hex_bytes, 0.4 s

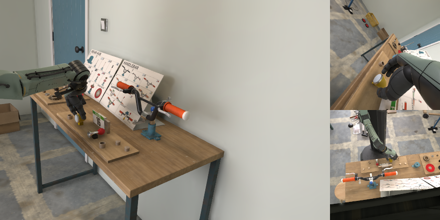R -347 430 1054, 25 94 22, -66 0 75, 48, tips 19 23 149, 31 89 150, 9 90 150, -13 48 80. Base. Camera 498, 4 33 94, 99 -11 0

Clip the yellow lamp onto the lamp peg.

83680089C800800800945800800800800800800800800800800800800800800800
